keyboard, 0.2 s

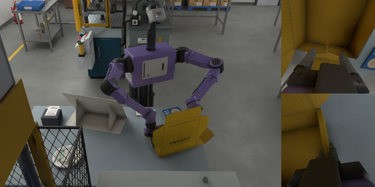R 106 1202 1156, 17 89 -42, -93 0 -37, 14. L 342 1142 1263, 0 100 0, -37 0 93, 79. Base. Camera 2047, 1 56 83, 100 -1 0

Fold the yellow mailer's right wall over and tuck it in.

R> x2
